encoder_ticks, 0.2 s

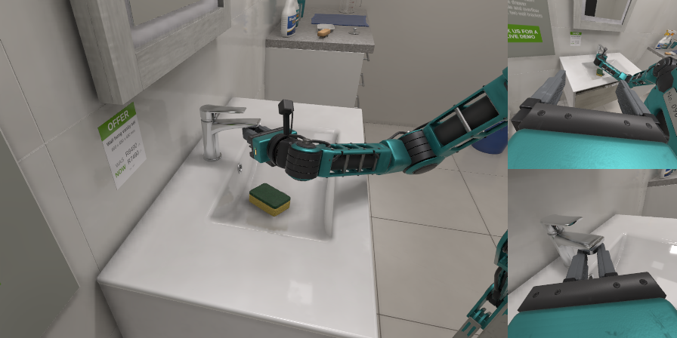R joints 6 33 10 91 -48 -88 -103, 371 -650 899, -6 -98 -17, -100 6 1, 22. L joints 48 26 -2 141 -88 86 12, 311 64 1191, 26 -93 -26, -96 -28 1, 94. Torso joints 169. Camera 729 -57 1275, -43 -70 -57, -85 52 0
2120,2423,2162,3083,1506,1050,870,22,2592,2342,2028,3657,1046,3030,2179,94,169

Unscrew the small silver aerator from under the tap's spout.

2135,2419,2157,3071,1496,1036,873,0,2592,2342,2029,3656,1047,3030,2178,94,169
